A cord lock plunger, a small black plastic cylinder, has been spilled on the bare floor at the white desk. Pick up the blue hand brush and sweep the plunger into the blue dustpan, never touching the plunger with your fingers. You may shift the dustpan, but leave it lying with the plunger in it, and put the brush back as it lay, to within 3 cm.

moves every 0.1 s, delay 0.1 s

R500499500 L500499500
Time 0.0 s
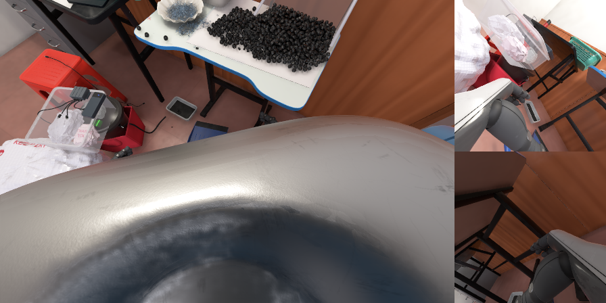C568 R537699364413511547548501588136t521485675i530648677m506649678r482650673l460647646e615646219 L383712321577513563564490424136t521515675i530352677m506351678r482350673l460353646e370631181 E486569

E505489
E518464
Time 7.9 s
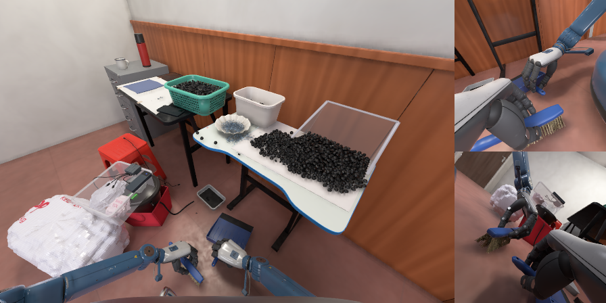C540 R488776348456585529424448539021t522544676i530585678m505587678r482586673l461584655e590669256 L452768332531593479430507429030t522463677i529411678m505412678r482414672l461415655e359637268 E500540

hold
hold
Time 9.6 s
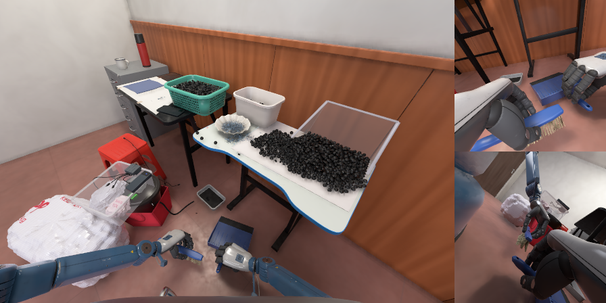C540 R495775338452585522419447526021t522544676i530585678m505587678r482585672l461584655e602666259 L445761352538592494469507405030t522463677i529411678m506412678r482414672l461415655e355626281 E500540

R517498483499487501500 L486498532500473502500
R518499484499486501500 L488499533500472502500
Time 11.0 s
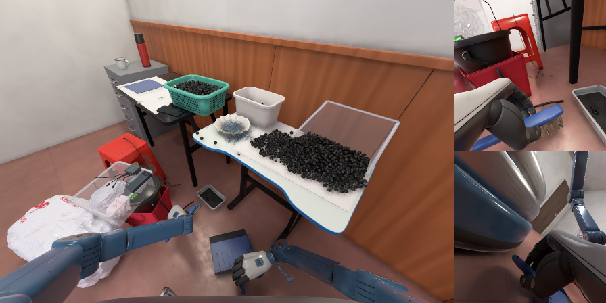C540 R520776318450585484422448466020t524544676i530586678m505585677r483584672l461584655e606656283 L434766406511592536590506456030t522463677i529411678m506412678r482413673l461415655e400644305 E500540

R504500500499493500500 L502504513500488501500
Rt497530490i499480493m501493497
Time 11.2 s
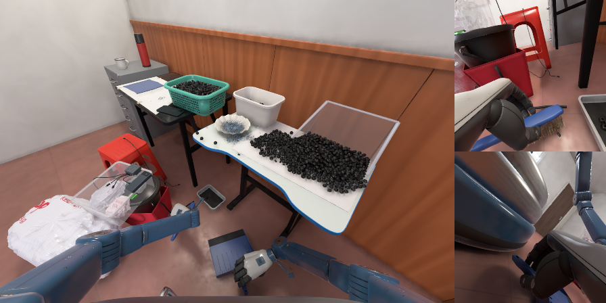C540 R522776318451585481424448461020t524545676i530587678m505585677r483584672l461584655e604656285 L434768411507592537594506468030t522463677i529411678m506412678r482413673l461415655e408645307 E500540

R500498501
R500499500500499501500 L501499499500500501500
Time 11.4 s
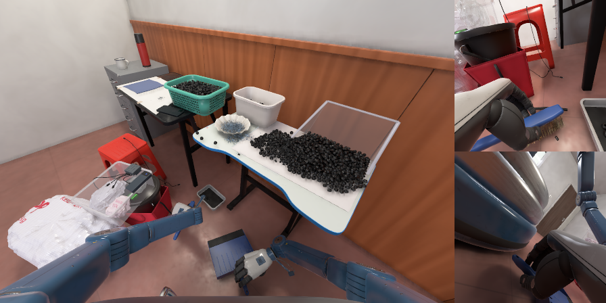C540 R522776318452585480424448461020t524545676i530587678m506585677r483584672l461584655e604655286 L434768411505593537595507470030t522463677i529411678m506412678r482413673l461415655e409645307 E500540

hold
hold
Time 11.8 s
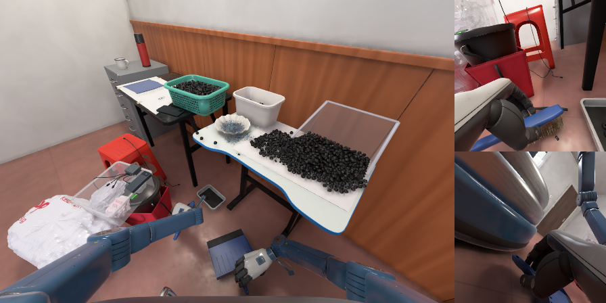C540 R522776318452585480425448460020t524545676i530587678m506586678r483585672l461584655e604655286 L434768411505593537595507470030t522463677i529411678m506412678r482413673l461415655e410646308 E500540

Rt499509497i500494498m500498499r500499500 L500502500
Rt500499500i500501500m501500500r501500500 L499507501
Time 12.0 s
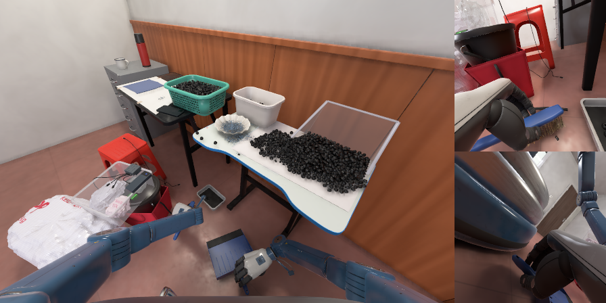C540 R522776318452585480425448460021t524545676i530587678m506586678r482585672l461584655e604656286 L434769411505593537595507470030t521463677i529411678m505412678r482413673l461414655e410646308 E500540

Rm500501500r500501500l500501500 L498510501
Ri500501500l500502500 L498508501
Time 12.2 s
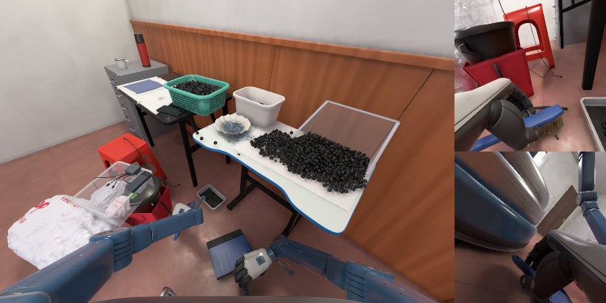C540 R522776318451585480425448460024t524543676i530588679m506587678r483585672l461584655e603656286 L434771412505593537595507470030t521463677i529411678m505412678r482413673l461414655e413646308 E500540

Rt500500499m500501500r500501500l500502500 L499507500
Rt500498500i500502500m500502500r500503500l500503500 L501505500
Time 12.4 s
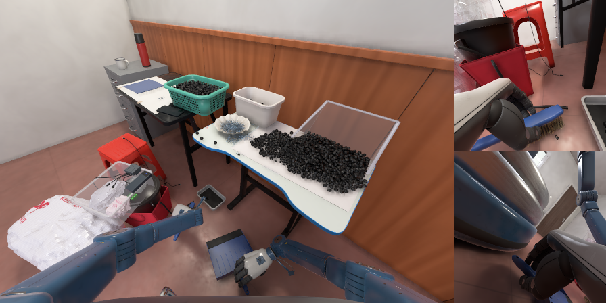C540 R522776318451585480425447460025t524542676i530589679m506588678r482586672l460585655e603656286 L433773412505593537595507470030t521463677i529411678m505412678r482413673l461414655e415647308 E500540

Rt499494500i500507500m500507500r500508500l500508500 L506502499
Rt498490500i500511499m500510500r500512500l501511500 L516499496
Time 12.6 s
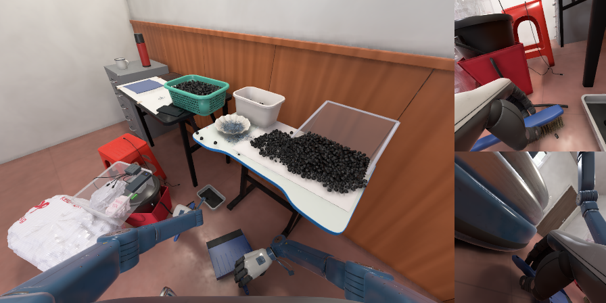C540 R522776318451585480425447460028t524541676i530590679m506589678r483588672l460587655e603656286 L433775412505593537595507470030t521463677i529411678m505412678r482413673l461414655e417647308 E500540

Rt498490500i500511499m500511500r500513500l501513500 L524499494500505500500
R500498500t499490501i500510500m500511500r500512500l500515500 L528499494500510500500
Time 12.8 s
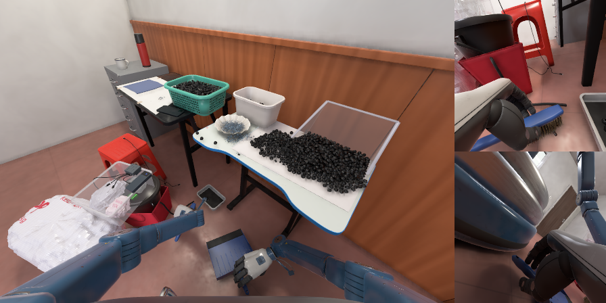C540 R522776318451585480425447460042t523534676i530598678m506596678r483596672l461595655e603656286 L438775411505593537595507469030t521463677i529411678m505412678r482413673l461414655e418648307 E500540

R503491501t499490500i500509500m500511500r500511500l500515500 L527499493500513500500e495500499
R507482503500501500500t500490500i500510500m500511500r500511500l500513500 L528499491500514500500l500502499e493500499
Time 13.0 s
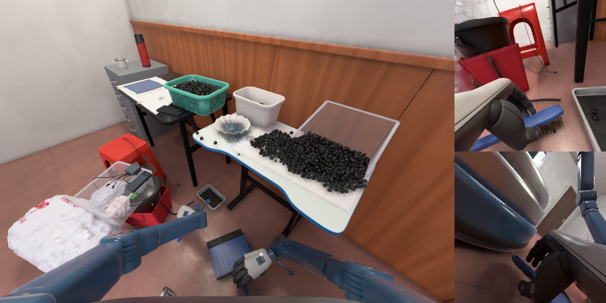C540 R522776318451585480425447460054t522528677i530604678m506603678r483604672l461605655e604655286 L444774410508593537592507461030t521463677i529411678m505412678r482413673l461414655e417648307 E500540

R515470506498505502500t500489500i500510500m500511500r500511500l500512500 L527499489500513500500e493501497
R522460508496510505500t500492500i500508500m500508500r500508500l500509500 L528499487500511499500e495502496
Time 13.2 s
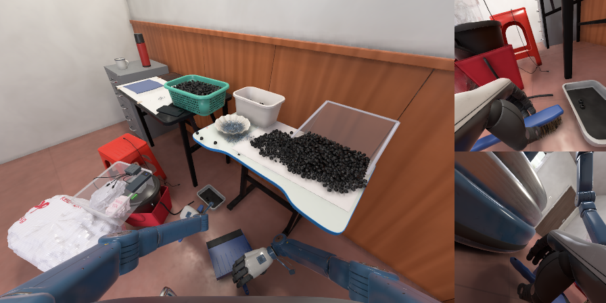C540 R524771319451585480425447461067t522522676i530611678m506611678r483611672l461614655e612653284 L450774408511593536587508452030t521463677i529411678m505412678r482413673l461414655e415648306 E500540

R527461509494516507500m500505500r500505500 L527500486500510499500e496502496
R528467508493521509500 L526499485500510499500e497502496
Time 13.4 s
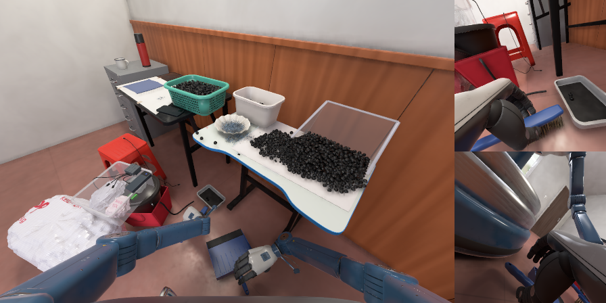C540 R529762321446582482423443469078t521516676i530616678m506616678r483617672l461620655e622649280 L456774405514593535583508445030t521463677i529411678m505412678r482413673l460414655e414649305 E500540

R527471507492523510500 L526500484500510499500e497502496
R527471508492524511500 L527500483500509499500e499503496
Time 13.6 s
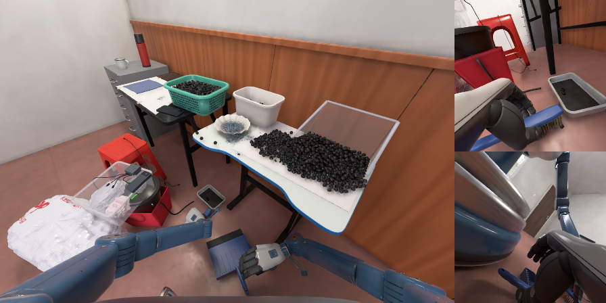C540 R534756323439578486423438485080t521516676i530617678m506617678r482618672l461621655e629648272 L461775402517593534579508440030t521463677i529411678m505412678r482413673l460414655e413649305 E500540

R526472508492524510500 L526500482500509499500e499503496
R526472507492523510500 L525500481500509500500e499503496
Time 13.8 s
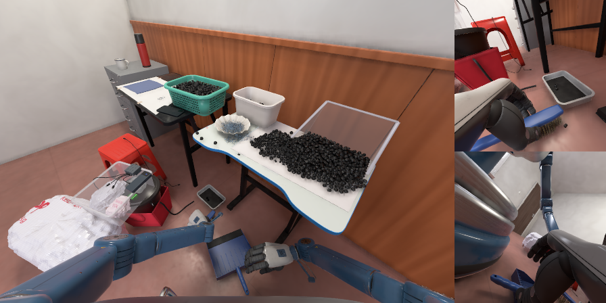C540 R539749325432573493427432502080t521516676i530617678m506617678r482618672l461621655e635646264 L467774398519593533575507435030t521463677i529411678m505412678r482413673l461414655e412649304 E500540

R526472507493523510500 L524500481500509500500e498502496
R525473507493523510500 L524500480500510499500e497502496
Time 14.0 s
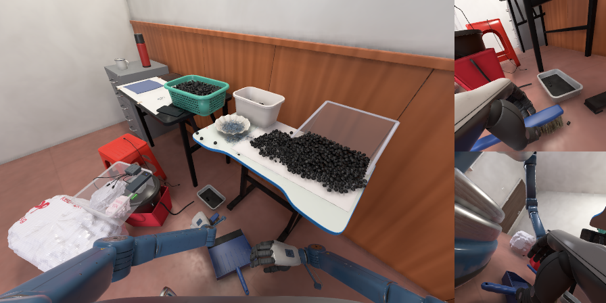C540 R544743327427568500433428518080t521516676i530617678m506617678r482618672l461621655e640645256 L473774394521593531571508430030t521463677i529411678m505412678r482413673l460414655e412650303 E500540

R521477506494519508500 L522500479499511499500e495501496
R516483504496515506500 L521500479499511499500e494501497
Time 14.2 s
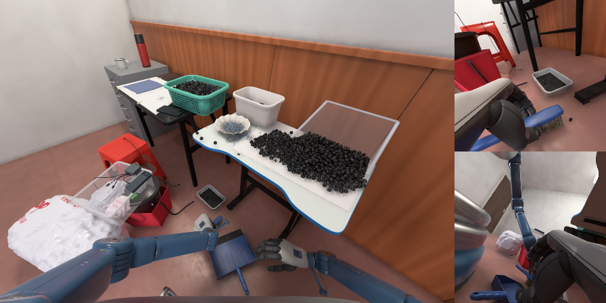C540 R549737329423564508442425532080t521516676i530617678m506617678r482618672l461621655e643643249 L478775390523593530565508425030t521463677i529412678m505412678r482413673l460414655e410650302 E500540

R509490502498509504500 L520500479500512499500e493500498
L519499478500513499500
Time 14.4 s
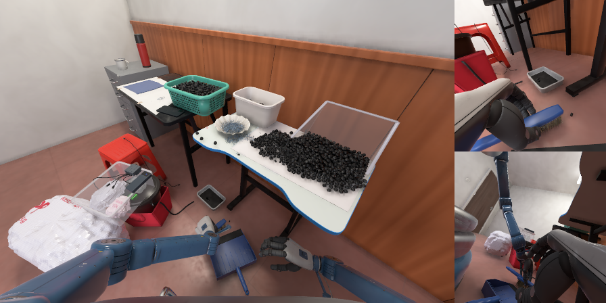C540 R552734330422561513447425539080t521516676i530617678m506617678r482618672l461621655e644642245 L482774385526593527559507419030t521463677i529412678m505412678r482413673l460414655e409650302 E500540

R500499501 L518498477499514500500
L517497477499515500500
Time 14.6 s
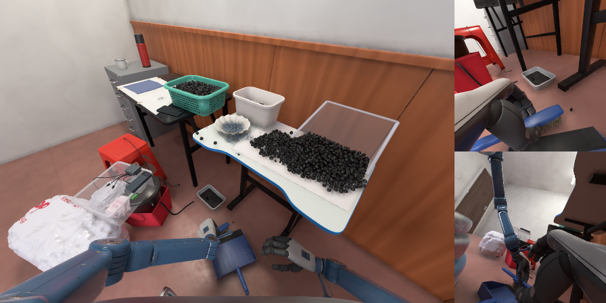C540 R552734330422561514449424540080t521516676i530617678m506617678r482618672l461621655e644642245 L487774380528593525550508414030t521463677i529412678m505412678r482413673l460414655e407650301 E500540

L515497477500516499500
L514497477500517499500e486494502
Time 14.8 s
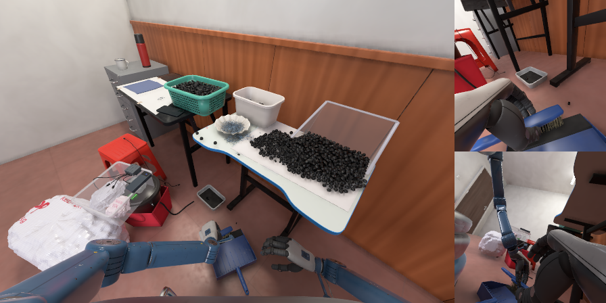C540 R552734331422560514449424540080t521516676i530617678m506617678r482618672l461621655e644642245 L490774375530593521540508409030t521463677i529412678m505412678r482413673l460414655e404649301 E500540

L511499477499516499500e487493504
L508499480499515499500e488493503
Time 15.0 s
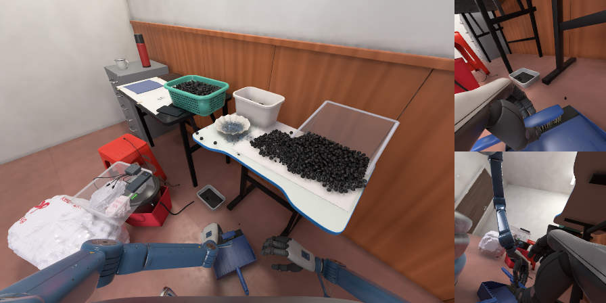C540 R552734331422560514449424540080t521516676i530617678m506617678r482618672l461621655e644642245 L493773370533593518529508405030t521463677i529412678m505412678r482413673l460414655e401648302 E500540

L506500483499513499500e491495502
L503500488499510499500e493495502
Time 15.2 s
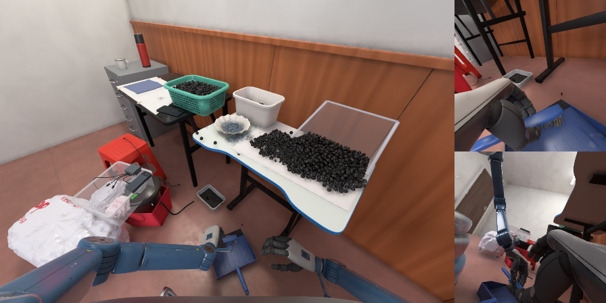C540 R552734331422560514449424540080t521516676i530617678m506617678r482618672l461621655e644642245 L495773366535593514519508402030t521463677i529412678m505412678r482413673l461415655e399646302 E500540

L502495493499506499500e493495503
L500488497e492494504
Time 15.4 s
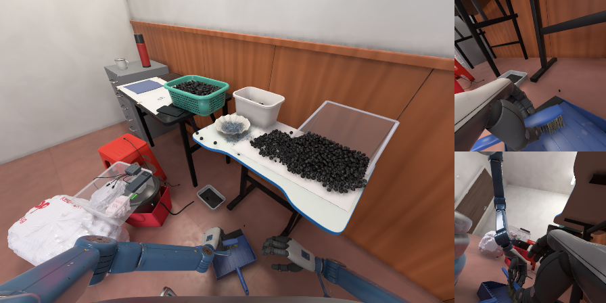C540 R552734331422560514449424540080t521516676i530617678m506617678r482618672l461621655e644642245 L496773363536593511512507401030t521463677i529412678m505412678r482413673l461415655e397645302 E500540

L500475501e487489507
L499466501e483485509
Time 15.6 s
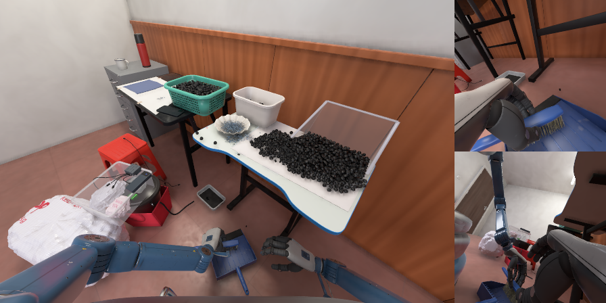C540 R552734331422560514449424540080t521516676i530617678m506617678r482618672l461621655e644642245 L496770363536593511512507401030t521463677i529412678m505412678r482413673l460415655e394643303 E500540

L500474500
hold
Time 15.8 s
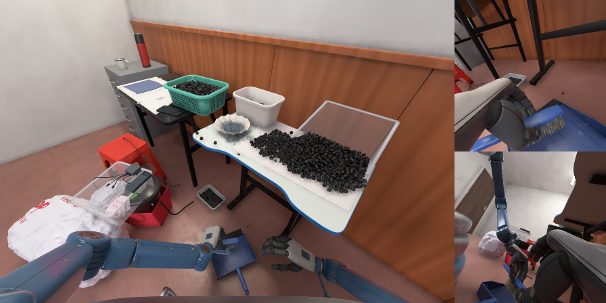C540 R552734331422560514449424540080t521516676i530617678m506617678r482618672l461621655e644642245 L496763363536593511512507401030t521463677i529412678m505412678r482413673l461415655e391641304 E500540

L501498500
hold
